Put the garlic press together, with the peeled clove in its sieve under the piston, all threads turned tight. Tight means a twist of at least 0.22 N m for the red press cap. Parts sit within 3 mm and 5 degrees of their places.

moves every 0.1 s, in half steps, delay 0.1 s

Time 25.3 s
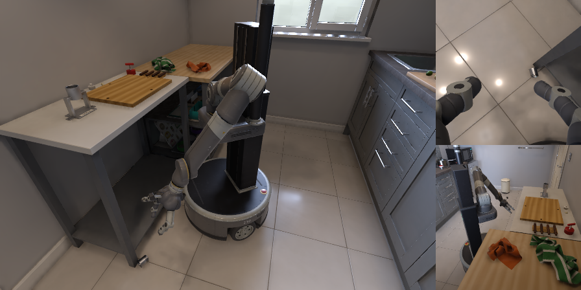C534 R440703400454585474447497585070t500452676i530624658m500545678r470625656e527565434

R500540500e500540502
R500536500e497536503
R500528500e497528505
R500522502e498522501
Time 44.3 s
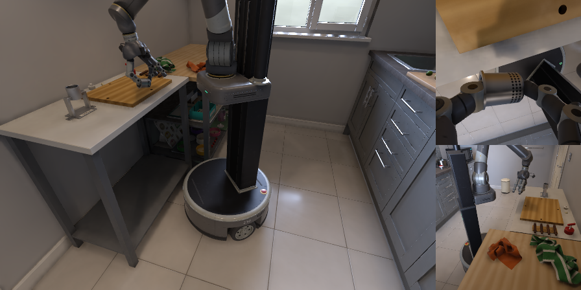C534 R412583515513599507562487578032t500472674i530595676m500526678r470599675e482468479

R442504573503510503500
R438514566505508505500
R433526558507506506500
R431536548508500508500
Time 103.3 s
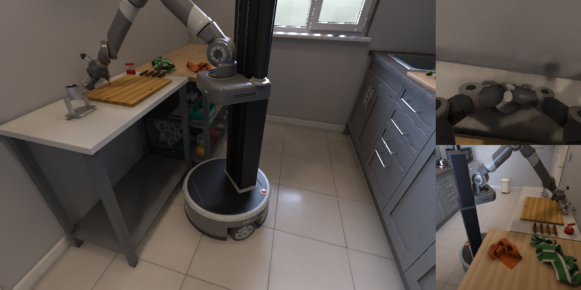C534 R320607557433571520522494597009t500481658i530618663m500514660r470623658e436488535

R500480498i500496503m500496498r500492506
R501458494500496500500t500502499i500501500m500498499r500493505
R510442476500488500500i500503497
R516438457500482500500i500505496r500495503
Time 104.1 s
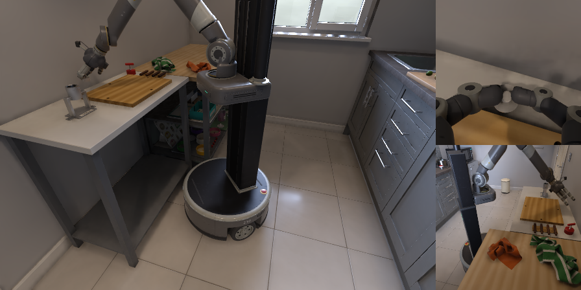C534 R325588541430571506502493600009t500481657i530611667m500513660r470610668e450474530

R526456414500478498500i500492505r500494504
R527460412500478500500i500492505r500493504
R528462416498478500500t500501500i500496502m500497499r500497501
R528464416498478500500t500502499i500501499r500501499
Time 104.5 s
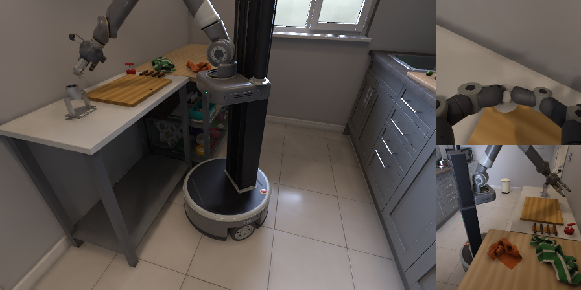C534 R331578522430571495485493599008t500481657i530603672m500513660r470603672e459468525

R527466410500478500500i500503498r500504498
R527470410500478500500t500502499i500505497r500505497
R529476410498480500500r500504497
R529480410498480500500i500504498r500504498
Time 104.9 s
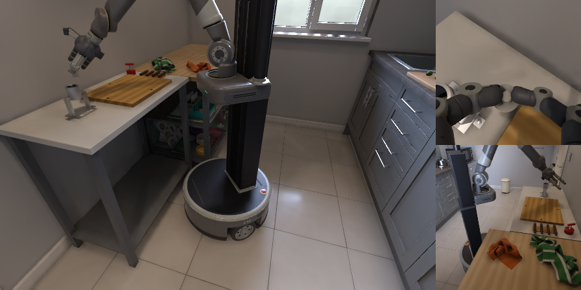C534 R338571502432571483469493595009t500481658i530606670m500513660r470606670e466465522

R526490416500484500500
R522504423500488500500
R517518446
R508524473
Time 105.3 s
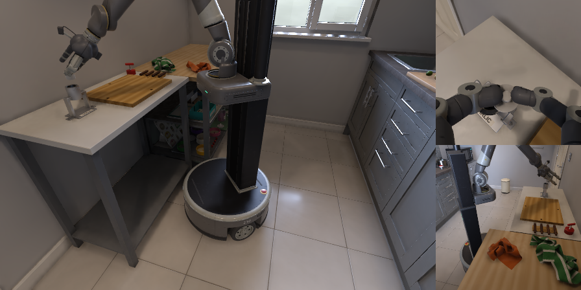C534 R343570483434571476459493591009t500481658i530610668m500513660r470610668e467464518

R502514490
Ri500501499r500501499
hold
hold
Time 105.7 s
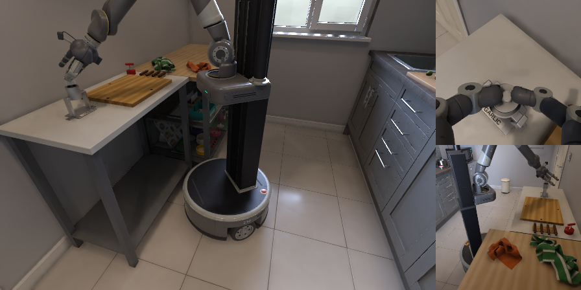C534 R344573481434571476459493591009t500481658i530610668m500513660r470610668e466464519

R498510501
R496518501500500502500
R496522499
R500520500
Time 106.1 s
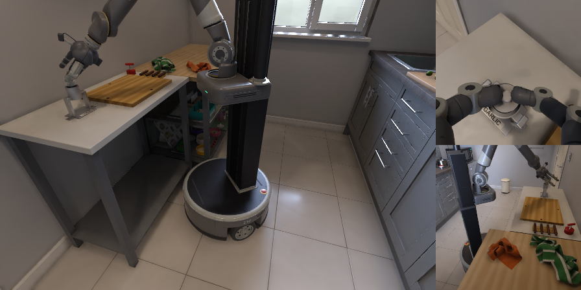C534 R343576482433570476459493591009t500481658i530611668m500513660r470611668e463466522

R502520499
R500518500
R500510500
R500502500
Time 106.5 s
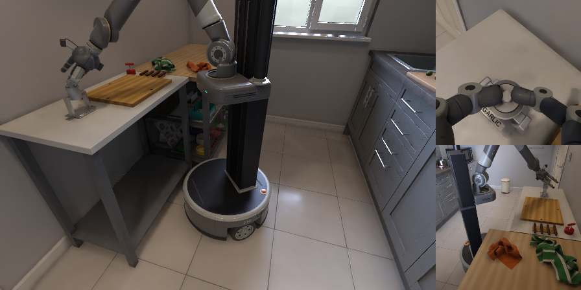C534 R343580482433570476459493591009t500481658i530611668m500513660r470611668e460467525

hold
hold
Rt500501500m500498499
Rm500499500
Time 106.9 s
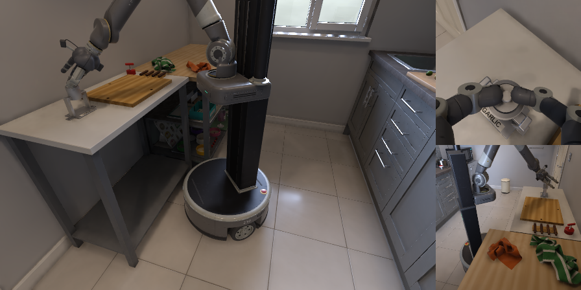C534 R343580481433570475459493591009t500481658i530611668m500513660r470611668e460467525

Rt500499500m500501500
Rt500498500m500502500
Rt500496500m500503500
Rt500495500m500504500
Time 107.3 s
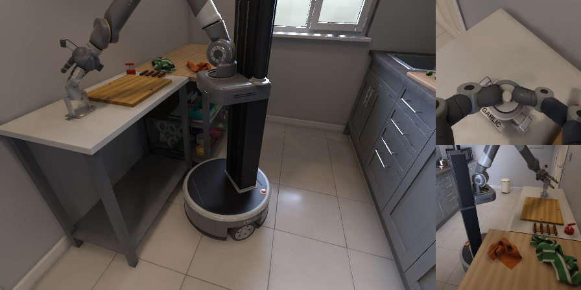C534 R343580481433570475459493591013t500479658i530611668m500515661r470611668e460467525

Rt500493500i500507495m500510500r500507495
Rt500495500i500510493r500510493
Ri500511492r500511492
Rt500499500i500508494r500507494
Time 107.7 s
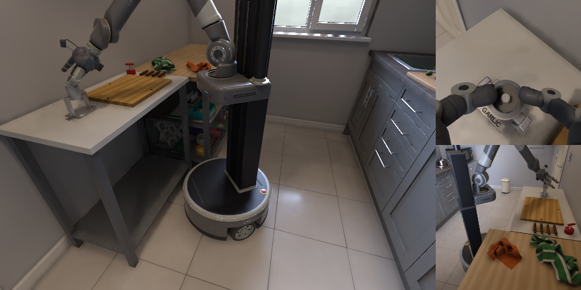C534 R343580481433570475459493591027t500474658i530620661m500524661r470620661e460467525

Ri500504496m500500499r500504496
Ri500502498r500503497
Ri500502498r500503497
Ri500503497
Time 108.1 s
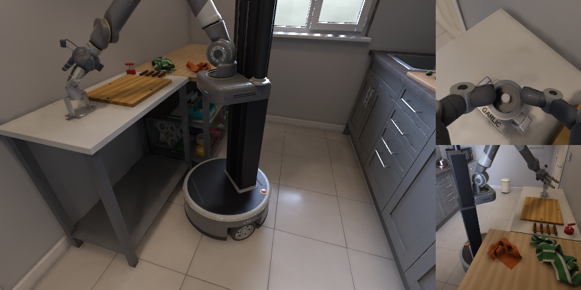C534 R343580481433570475459493591028t500473658i530621660m500524660r470620661e460467525

Ri500505496
Rr500503497
R500496500
R500484500i500501499r500503497
R500474500r500503497
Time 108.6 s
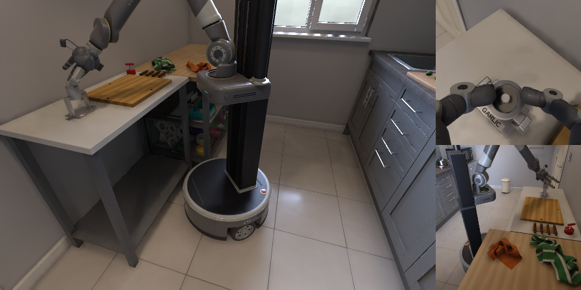C534 R343578481433570475459493591028t500473658i530625656m500524660r470618662e462467524

R501472502r500506494
R502478500
R500488500
hold
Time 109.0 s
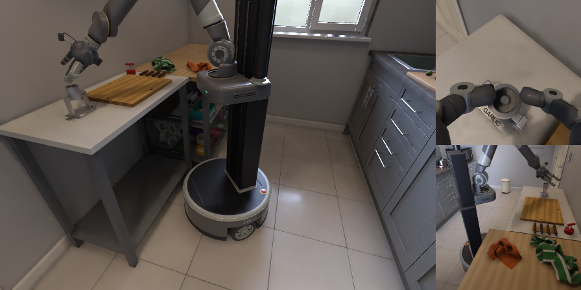C534 R344573481433570475459493591028t500473658i530625657m500524660r470619662e465465520

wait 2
Rt500498503i500498502m500503503r500504496
Rt500485513i500490508m500517513r500499501
Rt500462521i500480515m500541520r500486510
Rt500446517i500473518m500551516r500476514
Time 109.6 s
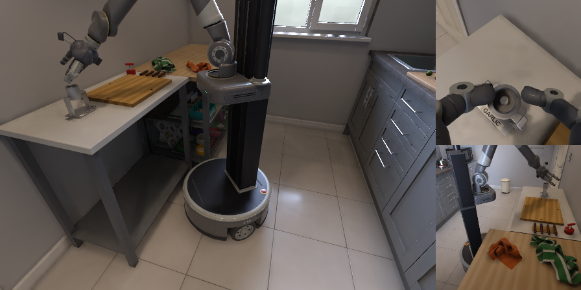C534 R344574481433570475459493591045t500466666i530620661m500534669r470617664e465465520

Rt500452507i500476514m500544506r500477513
Rt500471499i500483508r500484507
Rt500483496m500514498
Rm500508498
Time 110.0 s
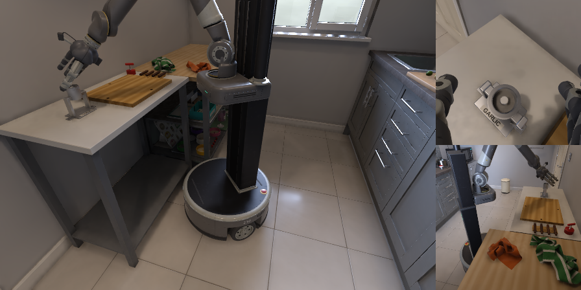C534 R344574481433570475459493591147t500414678i530592678m500584680r470592678e465465520

hold
R500488500t500506499i500491500m500492499r500491500
R500468500t500511500i500488500m500489500r500488500
R501462506502498499500t500510499i500489500m500489500r500488500
